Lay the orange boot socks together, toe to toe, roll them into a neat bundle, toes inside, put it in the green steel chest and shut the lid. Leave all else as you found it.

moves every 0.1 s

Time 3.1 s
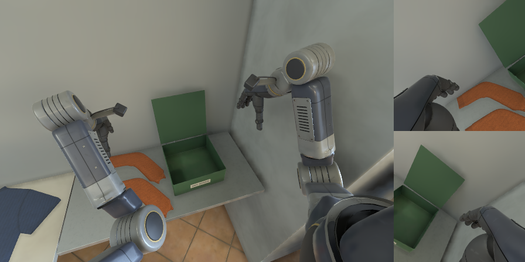C543 R546589360500600500468500595096t515488623i521606624m504606625r487607622l472604602e584604310 L430606346500600500532500405096t515512623i521394624m504394625r487393622l472396602e473608279 E482543

R499499498 L499499498
E510505
E533516
E558529
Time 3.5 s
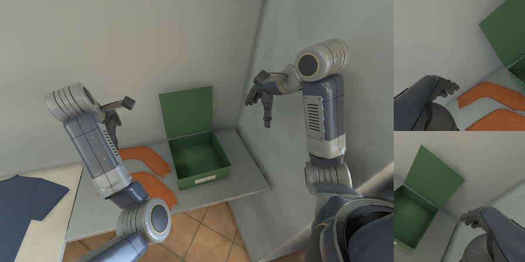C545 R556588356500600500475500597096t515488623i521606624m504606625r487607622l472604602e590603304 L440606351500600500525500403096t515512623i521394624m504394625r487393622l472396602e476608282 E486545

E569535
E558529
L499500499
hold
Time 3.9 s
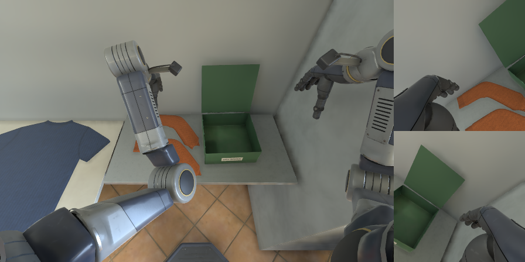C552 R584585342500600500498500600096t515488623i521606624m504606625r487607622l472604602e606600284 L470603364500600500502500400096t515512623i521394624m504394625r487393622l472396602e490605288 E500551

hold
hold
hold
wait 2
B503502500
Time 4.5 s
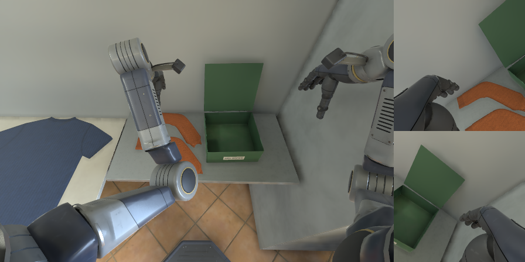C552 R585585342500600500499500600096t515488623i521606624m504606625r487607622l472604602e606600283 L471603364500600500501500400096t515512623i521394624m504394625r487393622l472396602e490605288 E500552

B510509498
B520519496
B530528495
B537534494
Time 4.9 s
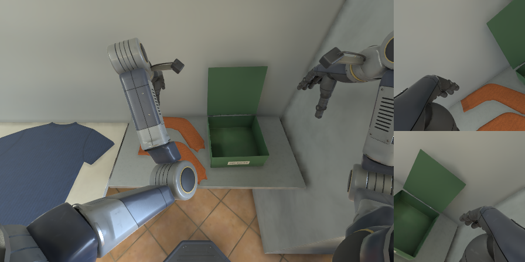C552 R584585343499600500499500600096t515488623i521606624m504606625r487607622l472604602e606600283 L470603365499600500501500400096t515512623i521394624m504394625r487393622l472396602e490605288 E500552

B542538494
B544540493
B542538493
B537533494
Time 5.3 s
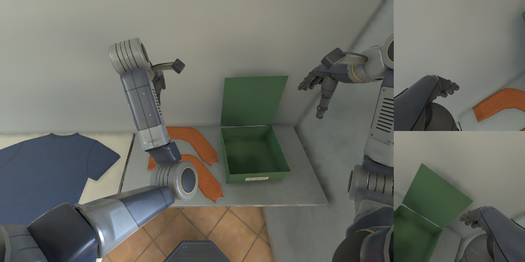C552 R586585341500600500499500600096t515488623i521606624m504606625r487607622l472604602e609600280 L471603364500600500501500400096t515512623i521394624m504394625r487393622l472396602e493605285 E500552

B529527495
B520519496
B510510498
hold
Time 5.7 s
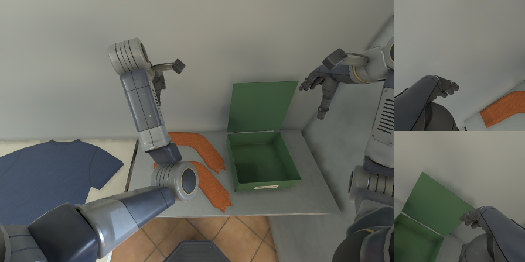C552 R586585341500600500499500600096t515488623i521606624m504606625r487607622l472604602e608600281 L471603363500600500501500400096t515512623i521394624m504394625r487393622l472396602e492605286 E500552

hold
hold
hold
hold
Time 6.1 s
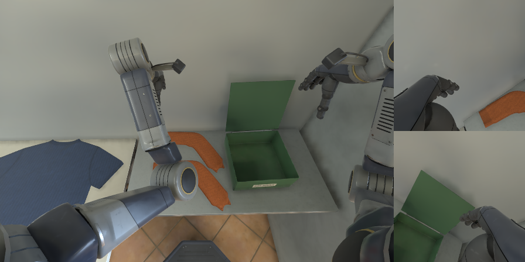C552 R585585342499600500499500600096t515488623i521606624m504606625r487607622l472604602e605600284 L471603365500600500501500400096t515512623i521394624m504394625r487393622l472396602e489605289 E500552

hold
hold
hold
hold
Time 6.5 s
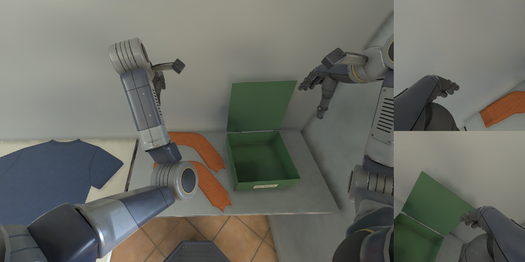C552 R585585342500600500499500600096t515488623i521606624m504606625r487607622l472604602e606600283 L471603364500600500501500400096t515512623i521394624m504394625r487393622l472396602e490605288 E500552

hold
L499499500
L498496502501501500500
L498490504503503500500e494499505
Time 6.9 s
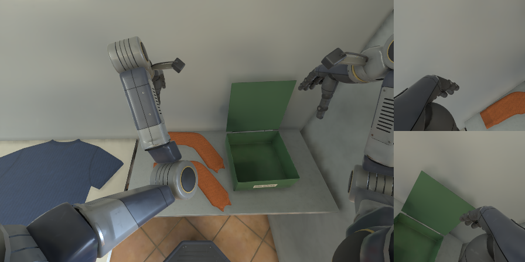C552 R585585342500600500499500600096t515488623i521606624m504606625r487607622l472604602e606600283 L471602365500600501500501400096t515512623i521394624m504394625r487393622l472396602e490605289 E500552

R498499499 L499484506506505500500e490500508
L500478508508506500500e487499511
L501472509509508500500e483498513
L502468509510510502500e479497515
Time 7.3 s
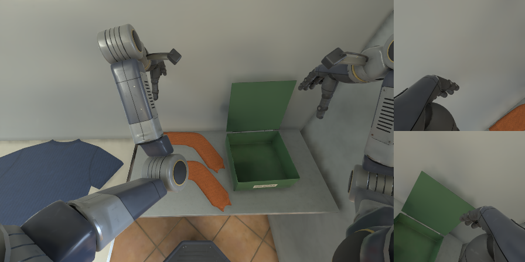C552 R585585342500600500499500600096t515488623i521606624m504606625r487607622l472604602e606600283 L471593369500599511491511401096t515512623i521394624m504394625r487393622l472396602e484604293 E500552

L503467508511512503500e476497515
L503467507512513504500e472497516
L504467505512515506500e468496516
L505470501510517508500e464495516
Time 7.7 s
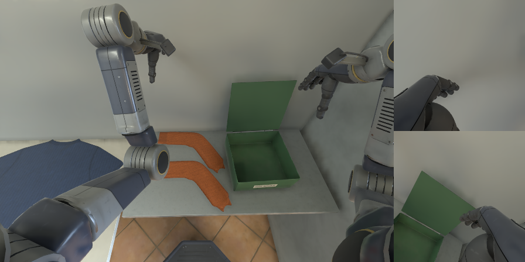C552 R585585342500600500499500600096t515488623i521606624m504606625r487607622l472604602e606600283 L474576374495595531466527410096t515512623i521394624m504394625r487393622l472396602e472602300 E500552

L506476498508517509500e461494514
L506484495507518511500e458494511
L506492492504519512500e456494508
L504501489501519513500e455493505
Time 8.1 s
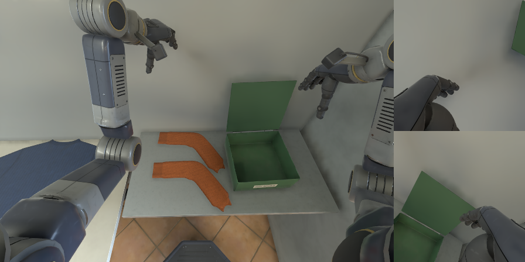C552 R585585342500600500499500600096t515488623i521606624m504606625r487607622l472604602e606600283 L477571372488591540438525426096t515512623i521394624m504394625r487393622l472396602e454600305 E500552

L502510487498518513500e455493502
L499518486496517513500e455493499
L495525484493516512500e456494495
L491529481490515511500e459492493
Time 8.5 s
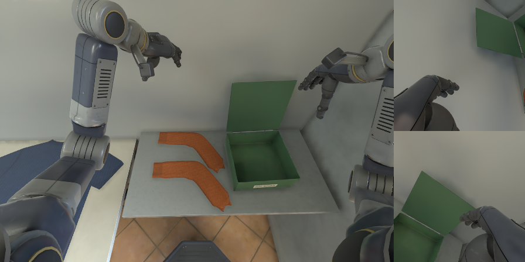C552 R585585342500600500499500600096t515488623i521606624m504606625r487607622l472604602e606600283 L476580366480591537418505443096t515512623i521394624m504394625r487393622l472396602e434596304 E500552

L489532480489513510500e462492491
L486533479488511509500e466492490
L485531478487510507500e469492489
L485528479488508506500e473493489
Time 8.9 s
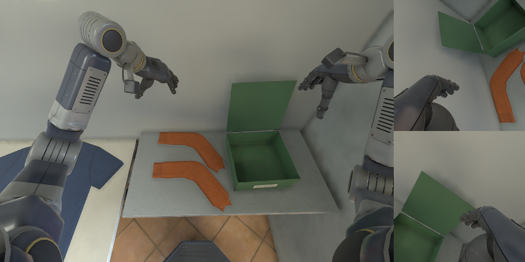C552 R585585342500600500499500600096t515488623i521606624m504606625r487607622l472604602e606600283 L470595356472593524410484459096t515512623i521394624m504394625r487393622l472396602e419593299 E500552

L486525481489506504500e478494490
L488520483490505503500e483495491
L490515486492504502500e487496493
L492510489494502501500e491497495
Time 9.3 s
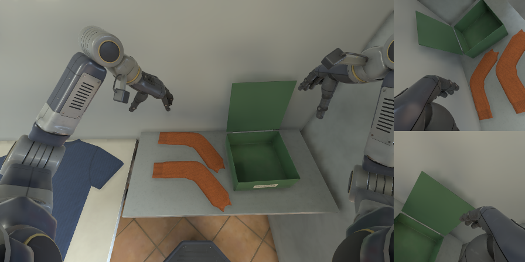C552 R585585342500600500499500600096t515488623i521606624m504606625r487607622l472604602e606600283 L465603349470594513409475468096t515512623i521394624m504394625r487393622l472396602e410591295 E500552

L496505494e496498498
L498501497499500500500
hold
L500499499
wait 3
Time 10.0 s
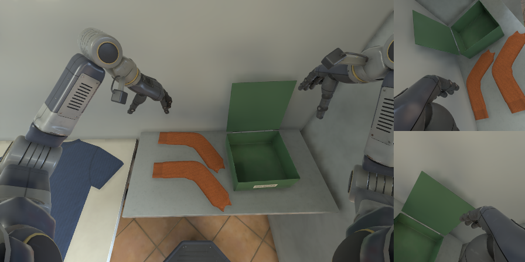C552 R585585342500600500499500600096t515488623i521606624m504606625r487607622l472604602e606600283 L464604348470595511409474468096t515512623i521394624m504394625r487393622l472396602e409591294 E500552

L499499498
hold
L499499498
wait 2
R487503498501496500500t500505501i500496501m500495500r500495500l500497502e503499497 L499501502501502498500t500495501i500504501m500505500r500505500l500503502
R473508498501491500500t500512501i500488501m500488500r500488500l500491505e507498493 L499503505501505496500t500489501i500512501m500512500r500512500l500509505
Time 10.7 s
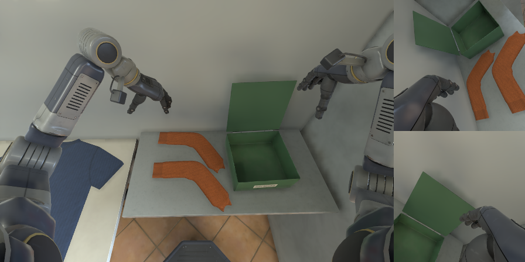C552 R583586342500600501497499600096t515489623i521604625m504605625r487605622l472604603e607600282 L464604349471595512408475470096t515511623i521396625m504395625r488394622l472396603e409591294 E500552

R461512497501487500500t500512501i500487501m500488500r500488500e509497492 L498504508501507494500t500488501i500513501m500512500r500512500
R454513496502484501500t500513500i500489500m500488500r500488500l501491504e509495492 L498505511501508493500t500487500i500511500m500512500r500512500l501509504
R451515496502483501500t500512500i500489500m500488500r500488500l501490503e503498497 L498507513501509492500t500488500i500511500m500512500r500512500l501510503
R450516496501483501500t500512500i500489500m500488500r500488500l501490502e493504505 L498507513502509491500t500488500i500511500m500512500r500512500l500510502
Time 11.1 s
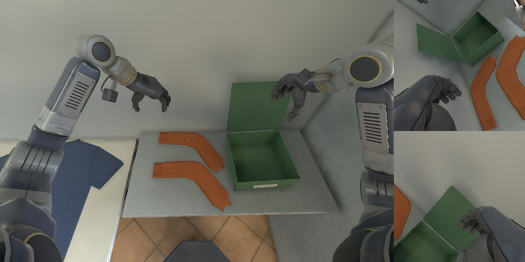C552 R564592341499600502474497597068t515506624i521588626m504589625r488589622l473591608e610599280 L464607354482597516403485481068t515494624i521412626m504411625r488411622l473409608e409594293 E500552

R450516497501483501500t500511500i500489500m500488500r500488500l500488501e486509510 L498507513502509491500t500488500i500511500m500512500r500512500l500512501
R451517498502484501500t500504500i500499500m500499500r500495500l500495500e483511510 L498507514501510492500t500496500i500501500m500501500r500505500l500505500
R456520500502486500500t501515498i500494499m500497499r500496500l500495500 L498509517502510492500t501485498i500506499m500503499r500504500l500505500
R461523502501490500500t500503500i500497500m500497500l500498500 L499512520502509492500t500498500i500503500m500503500r500502500
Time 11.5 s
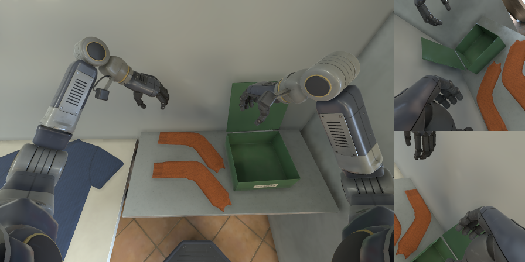C552 R543600340498600504452496588048t515517624i521580625m504581625r488579622l473581609e604603283 L464610361498598520400499495048t515483624i521420625m504419625r488421622l473419609e411596293 E500552

R467526504500493500500t500508499i500492499m500494499 L500514522501506495500t500491499i500508499m500505499
R472528506500496500500t499496500i500499500m500498500 L500515523501503498500t499504500i500501500m500502500
R477529508500498500500t500496500i500501500 L500516522t500504500i500499500
R480530509e483515499 L501516521500500501500
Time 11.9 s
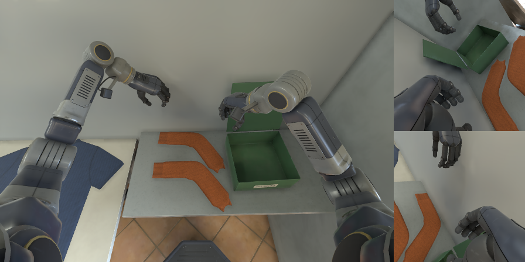C552 R530612343498600503446496584041t515519624i521575625m504576625r488577622l473579609e597609284 L464618372504598521400504501041t515481624i521425625m504423625r488423622l472421609e416595297 E500552

R482528508499500500500 L501514519
R484523506 L500511515501500501500
R490513503 L500505508
R497504500 L500501501
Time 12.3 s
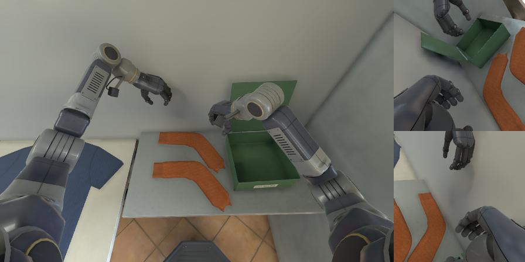C552 R524622346499600502446498584044t515517624i521576625m504577625r488577622l473579609e592613284 L464623379503598521400503502044t515483624i521424625m504423625r488423622l472421609e420592300 E500552

hold
hold
hold
hold
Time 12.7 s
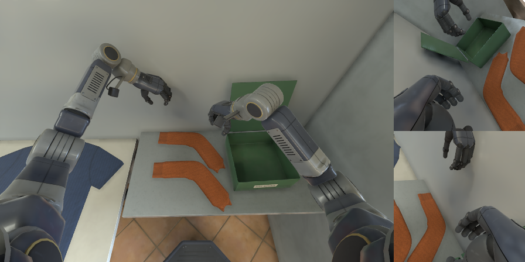C552 R524622347498600502446497584044t515517624i521576625m504577625r488577622l473579609e592613284 L464622379503598521400503501044t515483624i521424625m504423625r488423622l472421609e420592300 E500552

hold
hold
R500498498
hold
hold
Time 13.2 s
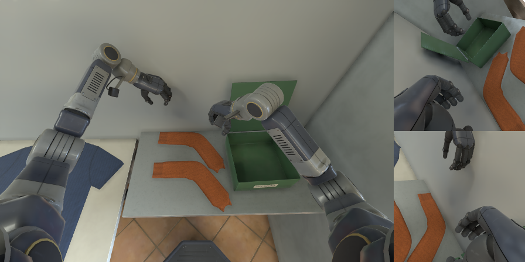C552 R524622346498600502446497584044t515517624i521576625m504577625r488577622l473579609e592613284 L464622379503598521400503501044t515483624i521424625m504423625r488423622l472421609e420592300 E500552

hold
R501501499 L500501499
R501505499e500504501 L500504499e501501502
R500510499e500509501 L501509498e501507502
R500514499e500514502 L500514498e501513502
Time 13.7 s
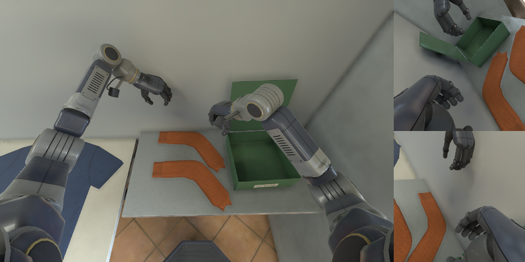C552 R524623346498600502446497584044t515517624i521576625m504577625r488577622l473579609e592613284 L464623379503598521400503501044t515483624i521424625m504423625r488423622l472421609e420592300 E500552

R500518499e499518501 L500518499e502517502
R500523499e499521499 L500522499e502519501
R500524499e499522498 L501523498e502520501
R501522499e499521499 L500523498e502520501
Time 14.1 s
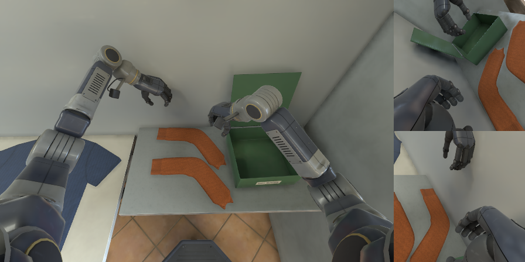C552 R524624346498600502446497584044t515517624i521576625m504577625r488577622l473579609e592615283 L464624379503598521400503501044t515483624i521424625m504423625r488423622l472421609e420594300 E500552

R501518498e500519501 L500519498e502518502
R500518498e500518502 L500517499e502517502
R500519499e500519501 L500518499e502518502
R500518499e499519502 L501519498e502518502
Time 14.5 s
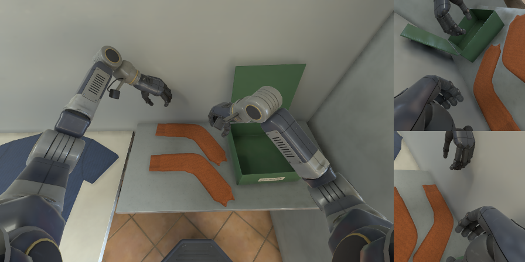C552 R524624346498600502446497584044t515517624i521576625m504577625r488577622l473579609e592614283 L464624379503598521400503501044t515483624i521424625m504423625r488423622l472421609e420593300 E500552

R500519499e499519501 L501520498e502518502
R500519499e500519501 L500518499e502517502
R500518499e500519502 L500517499e502517502
R500519499e500519502 L500518498e502518502
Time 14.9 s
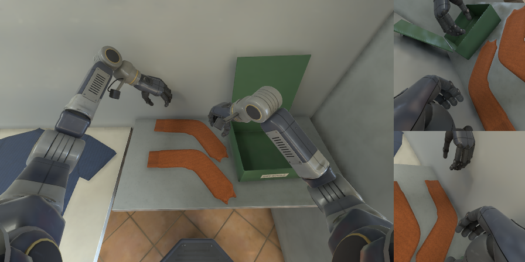C552 R524624347498600502446497584044t515517624i521576625m504577625r488577622l473579609e592614283 L464624379503598521400503501044t515483624i521424625m504423625r488423622l472421609e420593300 E500552

R500518499e500519501 L500519498e501518502
R501519499e500519501 L500519499e502518502
R500519499e500520501 L500519499e502518502
R500519499e500520501 L501519498e502519502
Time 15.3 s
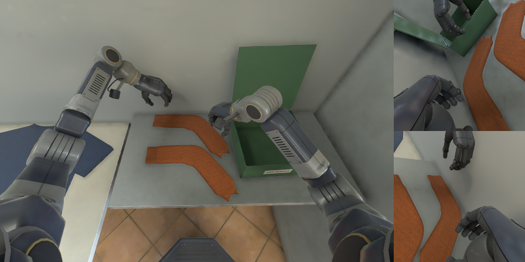C552 R524624347498600502446497584044t515517624i521576625m504577625r488577622l473579609e592614283 L464625379503598521400503501044t515483624i521424625m504423625r488423622l472421609e420593300 E500552

R500518499e500519501 L500518498e501518502
R500519498e500519501 L500518499e502518502
R500519498e500520501 L500519499e502518502
R501520499e500520501 L500520498e502519502
